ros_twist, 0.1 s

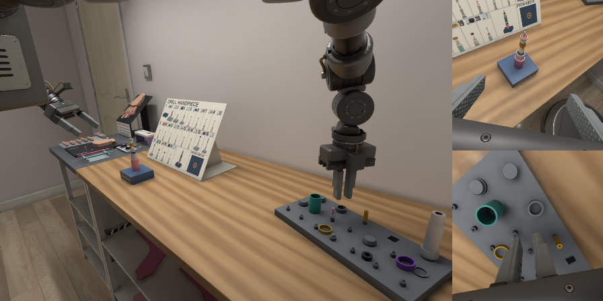R 368 -694 90, 0 0 -100, 32 -95 0, 16. L 542 130 210, 13 -72 -68, -98 -18 0, 110. Camera -221 -543 390, 93 21 -31, 20 -98 -5

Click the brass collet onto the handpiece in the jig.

right_twist: {linear: {x: -0.040, y: -0.118, z: -0.023}, angular: {x: 0.00, y: 0.00, z: 0.00}}
right_gripper: {position: 0.016}
left_twist: {linear: {x: 0.000, y: 0.000, z: 0.000}, angular: {x: 0.00, y: 0.00, z: 0.00}}
left_gripper: {position: 0.110}
